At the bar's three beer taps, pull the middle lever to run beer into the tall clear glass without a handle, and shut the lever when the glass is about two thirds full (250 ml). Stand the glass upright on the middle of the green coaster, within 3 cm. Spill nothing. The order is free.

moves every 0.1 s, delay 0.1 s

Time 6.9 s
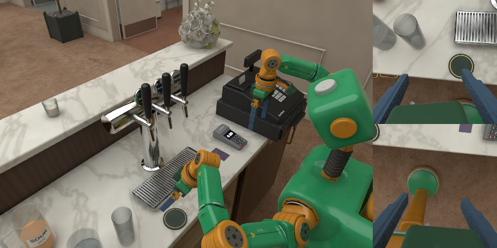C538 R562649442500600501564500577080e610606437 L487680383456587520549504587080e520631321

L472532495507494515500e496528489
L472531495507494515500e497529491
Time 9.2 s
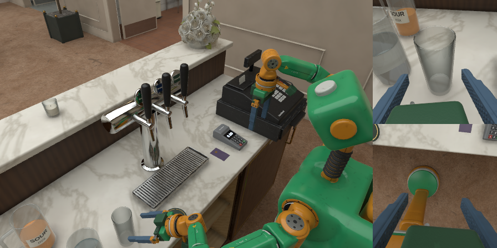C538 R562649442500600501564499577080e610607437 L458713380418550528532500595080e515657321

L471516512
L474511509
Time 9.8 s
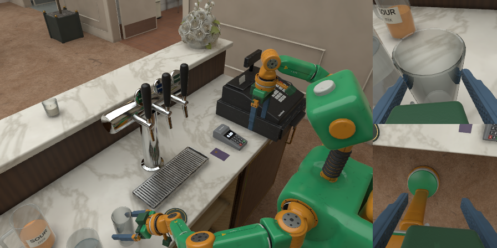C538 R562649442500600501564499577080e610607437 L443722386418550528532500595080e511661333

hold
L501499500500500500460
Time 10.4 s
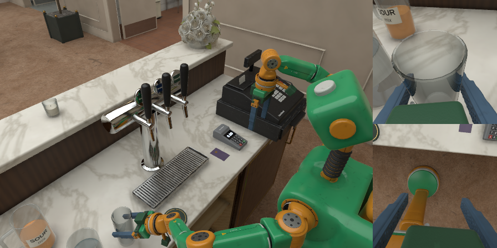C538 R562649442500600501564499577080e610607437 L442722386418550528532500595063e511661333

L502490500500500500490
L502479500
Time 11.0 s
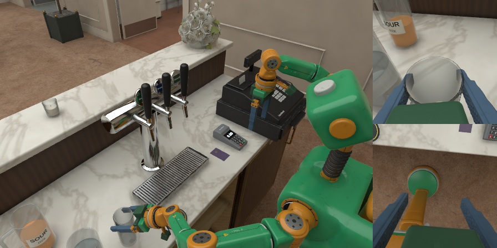C538 R562649442500600501564499577080e610607437 L442712386418550528532500595065e511656330

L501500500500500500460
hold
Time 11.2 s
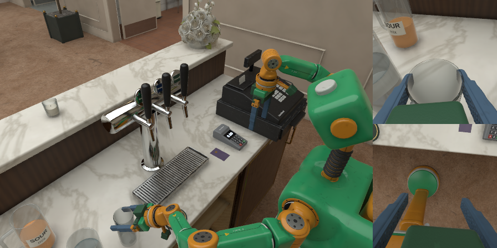C538 R562649442500600501564499577080e610607437 L442711386418550528532500595066e511655330

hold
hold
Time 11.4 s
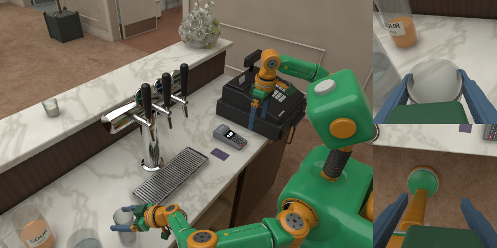C538 R562649442500600501564499577080e610607437 L442711386418550528532500595066e511656330

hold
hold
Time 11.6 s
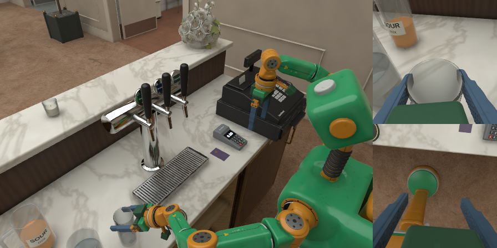C538 R562649442500600501564499577080e610607437 L442711386418550528532500595066e511656330

L501499500500499500516
hold
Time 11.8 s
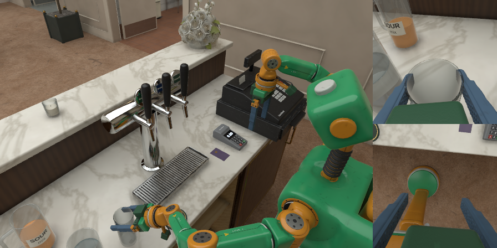C538 R562649442500600501564499577080e610607437 L442711386418550528532500595064e511656330

hold
hold
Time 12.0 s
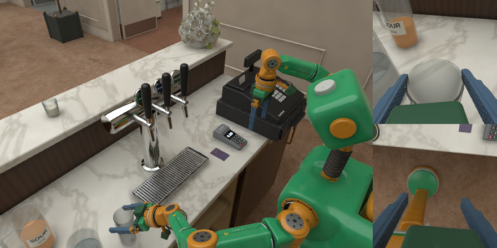C538 R562649442500600501564499577080e610607437 L442711386418550527531500595080e511656330

L502500500
L503504500
L503510500
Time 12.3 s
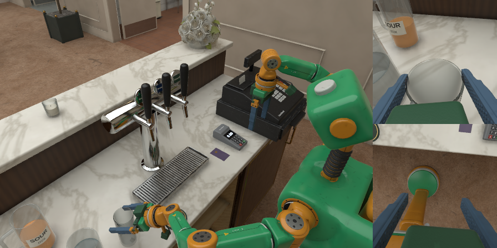C538 R562649442500600501564499577080e610607437 L442711386418550527531500595080e511656330

L503516500
L504520500
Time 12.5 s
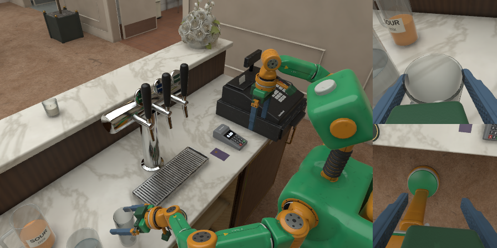C538 R562649442500600501564499577080e610607437 L443715386418550527531500595080e511657331

L504518500
L503512500
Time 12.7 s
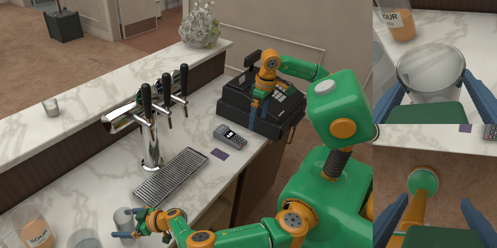C538 R562649442500600501564499577080e610607437 L443719386418550527531500595080e511659332

L503506500
hold
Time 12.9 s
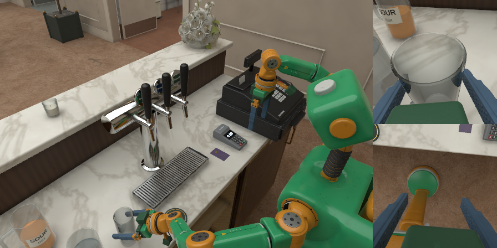C538 R562649442500600501564499577080e610607437 L443722386418550527531500595080e511661333

hold
L502499500500501500460
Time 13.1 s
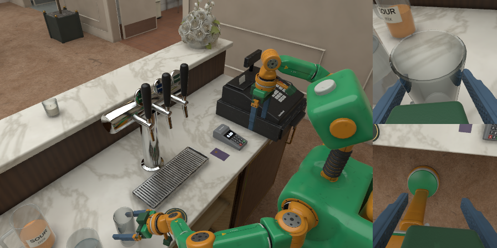C538 R562649442500600501564499577080e610607437 L444722386418550527531500595080e511661333

L501499500500501500460
L501499500500500500460
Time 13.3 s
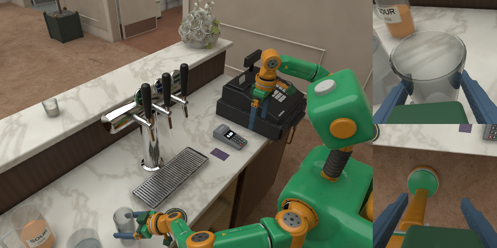C538 R562649442500600501564499577080e610607437 L444722386418550528532500595062e511661333

L502499500500500500490
L502498500500500501490
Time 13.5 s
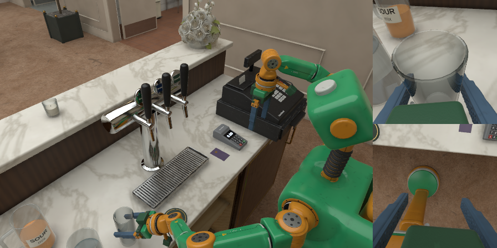C538 R562649442500600501564499577080e610607437 L444722386418550528532500595062e511661333

L502489500500500501490
L502479500
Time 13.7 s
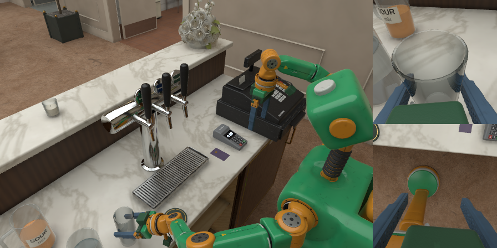C538 R561649442500600501564499577080e610607437 L444721386418550528532500595062e511661333

L502474500500500500500e499485497
L502475499
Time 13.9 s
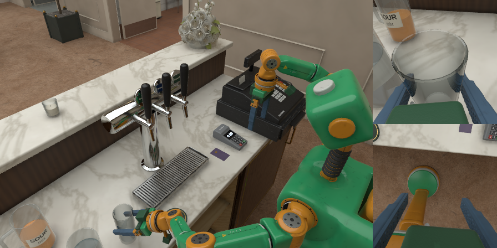C538 R561649442500600501564499577080e610607437 L444717386418550528532500595062e511659331

L502484500
hold
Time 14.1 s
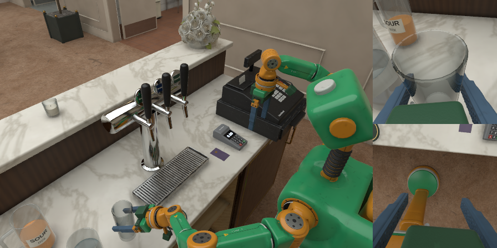C538 R562649442500600501564499577080e611606437 L444712386418550528532500595062e512656330

hold
hold
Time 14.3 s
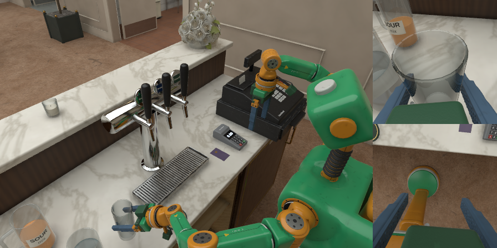C538 R562649442500600501564499577080e611606437 L444711386418550528532500595062e512655330

R498499501502500503500 L505498505500501500500
R494498502503499505500 L508498511500502500500
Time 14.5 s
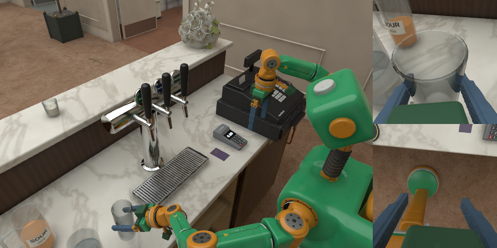C538 R561649442500600501564499577080e611606437 L443712386418550528532500595062e512655330

R488496504506498509500e500502504 L512498521500505500500
R481494506508498513500e501502506 L516499530500507500500
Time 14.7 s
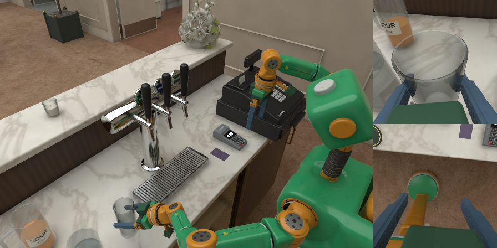C538 R559648442495600504563500578080e611606436 L445711390419550530534500594062e511655331

R477493507509498515500e501502505 L520499538500509500500
R475493508510498515500e501503506 L522499543500510500500
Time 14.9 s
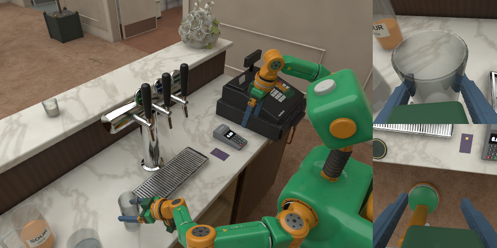C538 R554646444485598510561501579080e611607438 L448711397421550534540500592062e511655334

R474492507510498516500e500504508 L523498544500511500500
R475491506510498516500e502503506 L524498545501511500500
